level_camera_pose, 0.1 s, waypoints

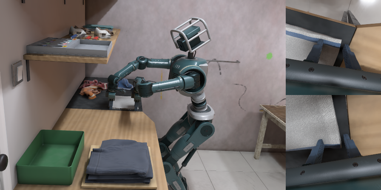R -186 698 1847, -6 99 15, 4 15 -99, 47. L -6 697 1852, -8 99 15, 3 15 -99, 47. Base. Camera 1516, 2 31 95, 100 -6 0
R454675712494599515504515401047 L499674713492599515503515401047 B500500500

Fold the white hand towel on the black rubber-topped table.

R453676712494599514504514401047 L499675713
